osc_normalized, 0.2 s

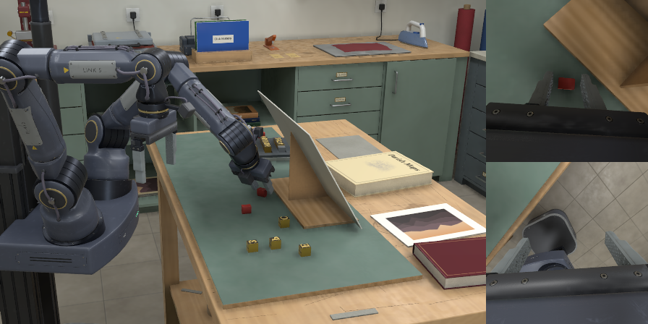R 341 -351 1093, -1 0 -100, -35 -94 0, 110. L 554 15 899, 28 51 -81, 87 -49 0, 40. Base. Camera 636 -1588 1587, -8 93 -36, 100 9 0

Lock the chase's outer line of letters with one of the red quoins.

[0.000, 0.000, 0.000, 0.000, 0.000, 0.000, -1.00, 0.000, 0.000, 0.000, 0.000, 0.000, 0.000, 1.00, 0.000, 0.000, 0.000]
